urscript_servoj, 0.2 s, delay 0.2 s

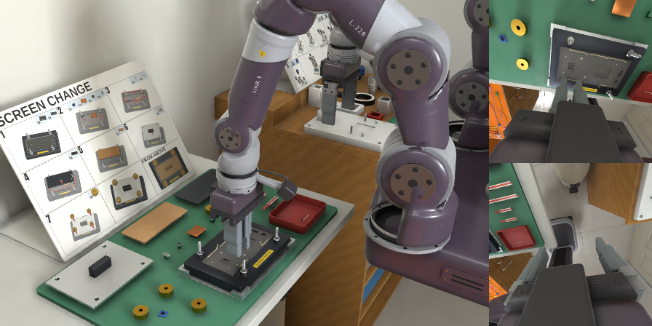R joints 0 0 19 121 0 40 0, 345 -187 177, 0 0 -100, 0 -100 0, 94. L joints 13 10 29 122 2 19 -15, 331 249 79, 0 -1 -100, 1 -100 1, 16. Torso joints 686. Base. Camera -127 947 682, 47 -75 -47, -84 -54 1
servoj([-0.0046, 0.0027, 0.3321, 2.1160, 0.0009, 0.6914, 0.0038]) # right
rq_move(0) # right
servoj([0.2265, 0.1730, 0.5111, 2.1243, 0.0374, 0.3316, -0.2546]) # left
rq_move(212) # left
set_torso([0.686])
set_base([0.000, 0.000, 0.0000])

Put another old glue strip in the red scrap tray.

servoj([-0.0059, 0.0029, 0.3320, 2.1158, -0.0013, 0.6919, 0.0067]) # right
servoj([0.2524, 0.2471, 0.5555, 2.0843, 0.0012, 0.2487, -0.2459]) # left
set_base([0.000, 0.000, 0.0006])
